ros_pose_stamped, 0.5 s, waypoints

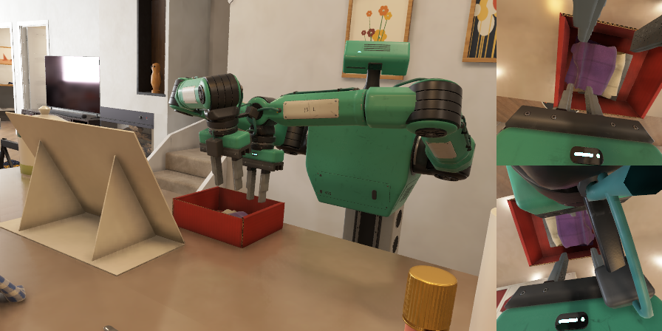R 593 -129 1057, -21 0 -98, 2 100 0, 46. L 501 -110 1008, 5 0 -100, -2 -100 0, 24. Base. Camera 1329 427 1286, -81 -55 -20, -57 82 6
right_pose: {position: {x: 0.5930, y: -0.1292, z: 1.0571}, orientation: {x: -0.008, y: -0.994, z: 0.000, w: 0.107}}
right_gripper: {position: 0.0457}
left_pose: {position: {x: 0.5006, y: -0.1104, z: 1.0085}, orientation: {x: 1.000, y: -0.010, z: 0.026, w: 0.000}}
left_gripper: {position: 0.0243}
base: {forward: 0.0000, left: 0.0000, turn_left: 0.000}

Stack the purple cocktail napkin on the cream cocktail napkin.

right_pose: {position: {x: 0.5913, y: -0.1350, z: 1.0810}, orientation: {x: -0.008, y: -0.996, z: -0.002, w: 0.092}}
right_gripper: {position: 0.0502}
left_pose: {position: {x: 0.4911, y: -0.0931, z: 1.0297}, orientation: {x: 1.000, y: -0.009, z: 0.019, w: -0.001}}
left_gripper: {position: 0.0323}
